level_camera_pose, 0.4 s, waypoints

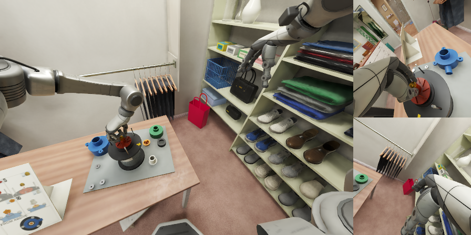R 261 172 398, 0 100 0, -13 0 99, 104, tips 9 -10 133, 25 112 135, 7 113 135, -11 113 131. L -282 479 371, 1 100 0, 80 0 60, 15, tips 16 -35 134, 25 -65 135, 6 -67 135, -11 -46 60. Base. Camera 699, 0 68 73, 100 0 0
R565543350500600500487500599104t500500500i500500500m500500500r500500500 L430620343501600500580500560015t500500500i500500500m500500500r500500500 B500500500

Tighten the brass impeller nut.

R565543349500600500487500599104 L429620342500600500597500476000t501482494i499506498m500507497
